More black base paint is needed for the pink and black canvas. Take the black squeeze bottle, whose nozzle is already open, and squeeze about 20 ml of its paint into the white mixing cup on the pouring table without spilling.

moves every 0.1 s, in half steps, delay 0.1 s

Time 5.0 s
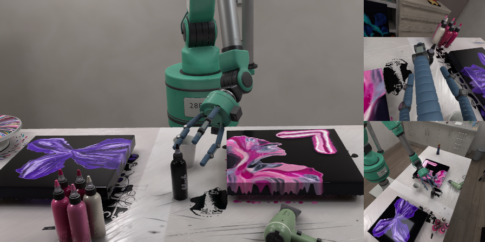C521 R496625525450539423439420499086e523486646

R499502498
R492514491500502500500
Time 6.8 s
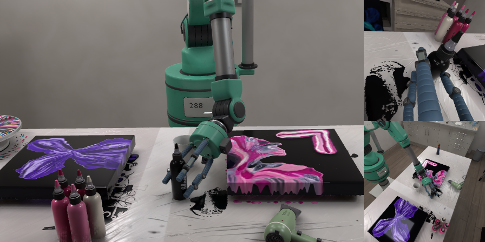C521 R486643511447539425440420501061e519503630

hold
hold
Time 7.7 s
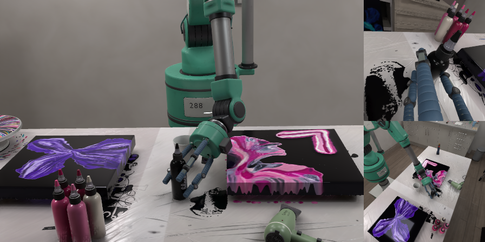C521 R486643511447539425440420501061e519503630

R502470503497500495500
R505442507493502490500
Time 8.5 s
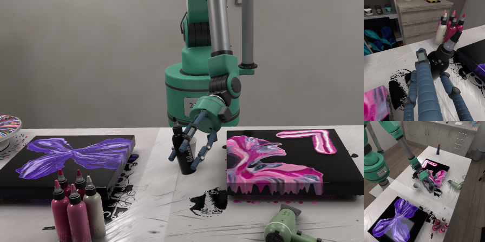C521 R493624521459537417421441513061e517486649

R553486578484482470500
R553492580484482470500
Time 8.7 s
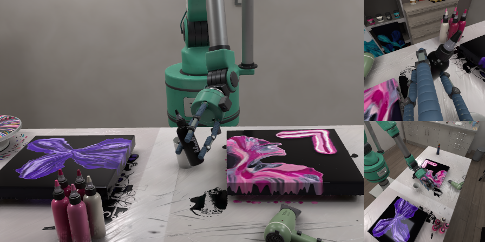C521 R496622526465536413415448512061e516484652

R553498578486482469500
R551502574489484466500
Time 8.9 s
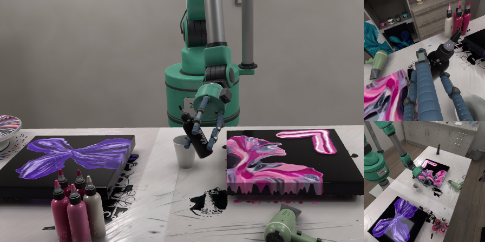C521 R502621535475534409409459510061e515482658

R545502566491488465500
R538502556492490464500
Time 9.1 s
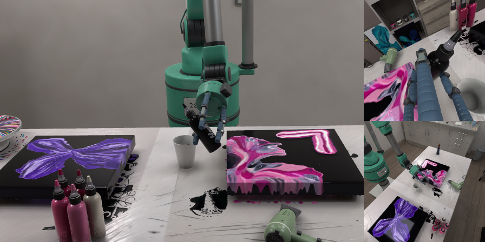C521 R507621543484533407405470506061e515480663

R526502538495496467500
R514502520496500473500
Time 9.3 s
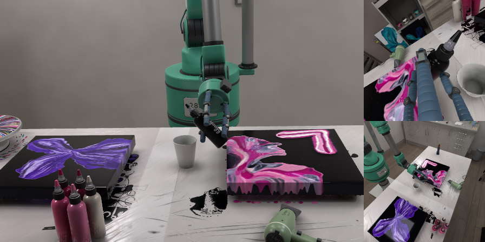C521 R512621549491532406401483504061e514479666

R506502505499500484500
R501500502500500493500
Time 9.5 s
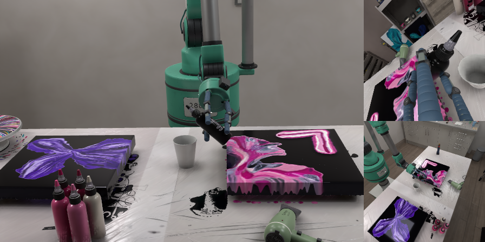C521 R513622552494531405400494504061e514479667

Re500498490
R500500500
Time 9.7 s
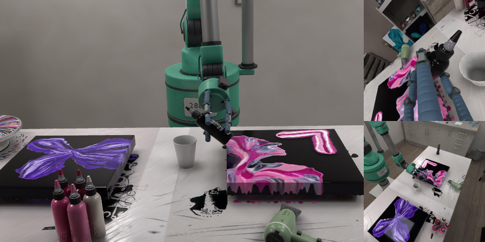C521 R513622552495531405400497504061e514479667

hold
R500498500499502498500
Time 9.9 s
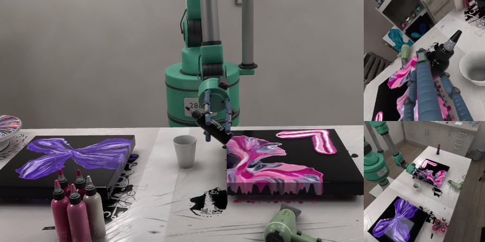C521 R513622552495531405400497504061e514479666

R505498494499506484500
R510500486497510468500
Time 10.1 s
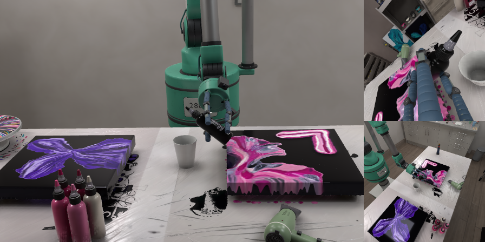C521 R513622552495531405400497505061e514479666

R511500480497514453500
R510500476497518446500
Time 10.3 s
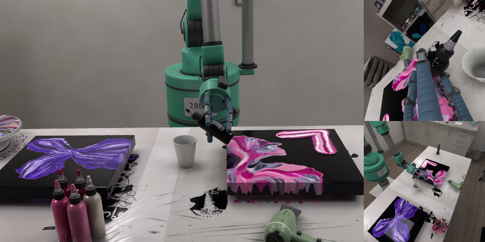C521 R514622550495531405401509508061e514480666

R505498479497518442500
R500498483497518442500
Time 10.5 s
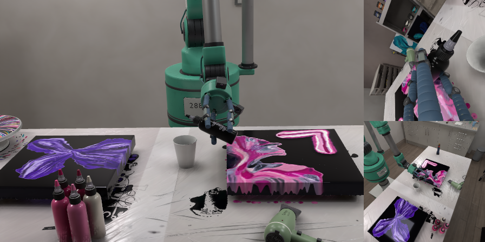C521 R515622548495531405405529514061e515480665

R491496484495518443500
R487496485495518443500
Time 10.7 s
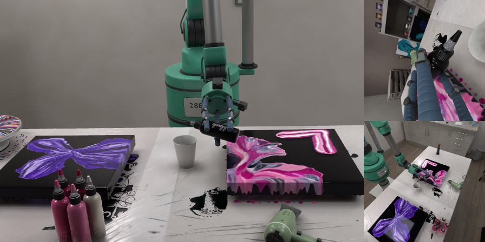C521 R515622546495530405415549520061e515481664

R481494486495518443500
R475488488495518443500
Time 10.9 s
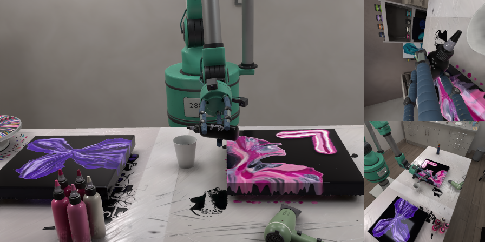C521 R514622544495530405429566524061e514482664

R468482488494518441500
R463478492494518441500
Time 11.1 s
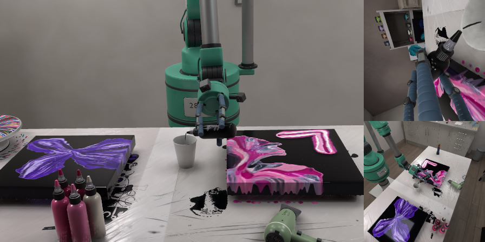C521 R511620542495529404451583527061e512482664

R458476495497518442500
R454476497497516442500
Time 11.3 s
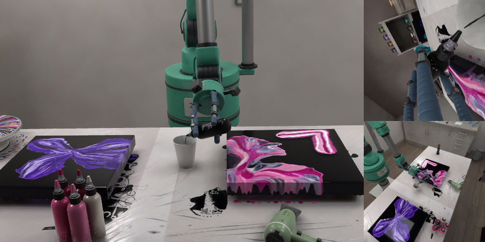C521 R508618542495528404467590528061e510481665

R450476498497516442500
R448482499495518443492
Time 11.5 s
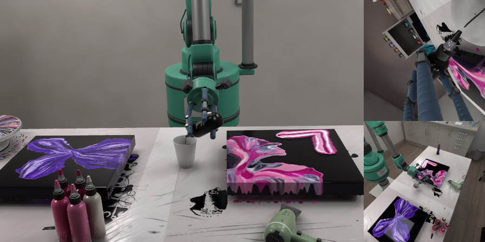C521 R503616541495528404489595528061e507480667

R452486501494518446500
R455490502496516452500
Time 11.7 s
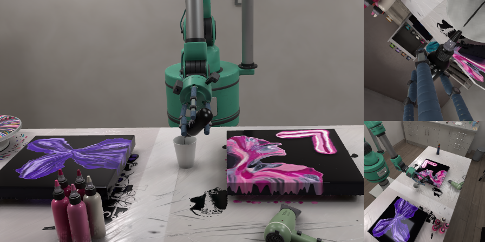C521 R497614541495527404511596527061e504479668

R464492500498512462500
R475496503498508472500
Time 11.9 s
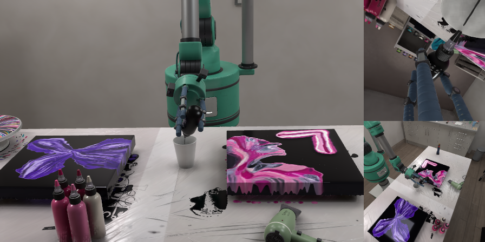C521 R493613541494527404531592524061e502479669

R487498502500504486500
Re496498491
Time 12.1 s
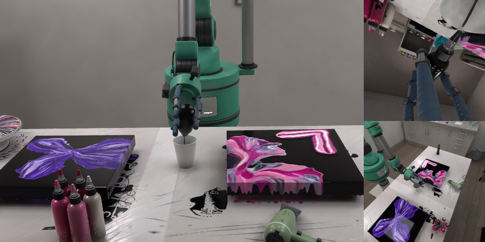C521 R490612541494527404541588522060e501478669

R500498500500500500500
hold
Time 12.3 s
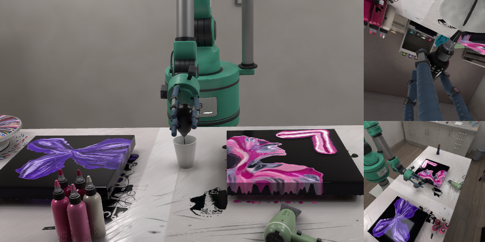C521 R489612542495527404543588522060e500478669

hold
hold
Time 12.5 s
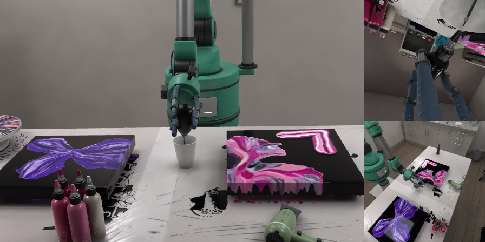C521 R489612542495527404543588522060e500478668

hold
hold
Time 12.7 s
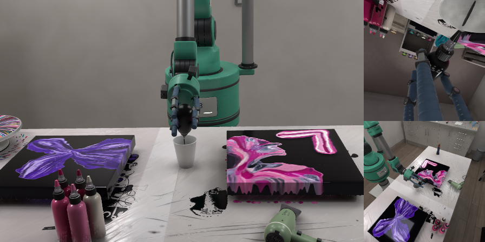C521 R489612542495527404543588522060e500478668

hold
hold
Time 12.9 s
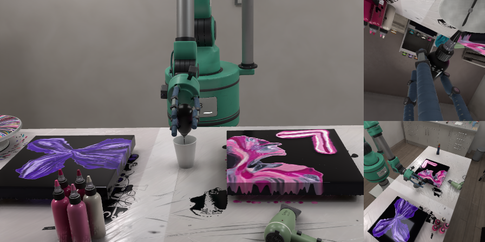C521 R489612542495527404543588522060e500478668

hold
hold
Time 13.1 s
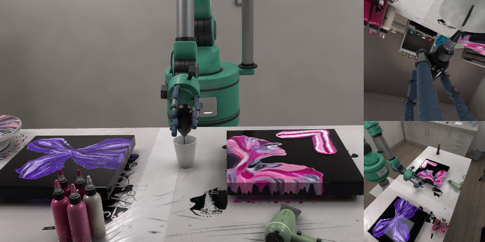C521 R489612542495527404543588522060e500478668

hold
hold
